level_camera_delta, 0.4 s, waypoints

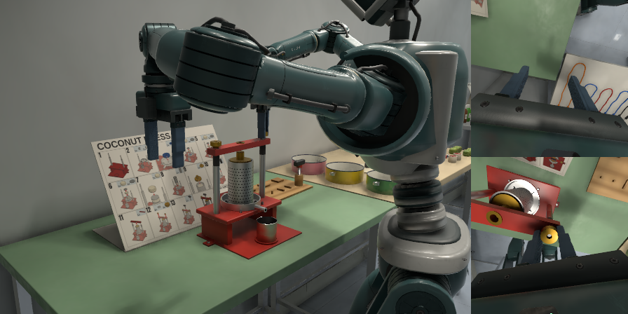R 78 213 1165, 0 100 0, 29 0 96, 27. L -132 183 755, 0 100 0, 70 0 -71, 70. Base. Camera 485, 0 24 97, 100 0 0

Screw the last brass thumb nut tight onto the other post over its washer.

R497499499501599500491 L500500499500498500500 B500500500
